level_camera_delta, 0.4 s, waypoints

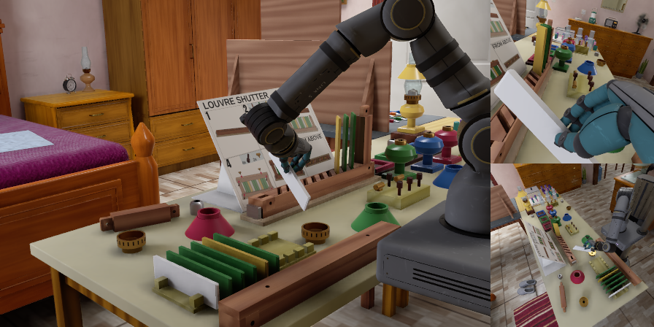R 90 326 1203, -16 82 56, 88 -14 46, 3, tips 13 32 104, 19 47 105, 5 46 105. Base. Camera 479, -1 25 97, 100 3 0

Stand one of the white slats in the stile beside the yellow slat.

R561482622548521520497t501510496i500496499m500495498 B500500500
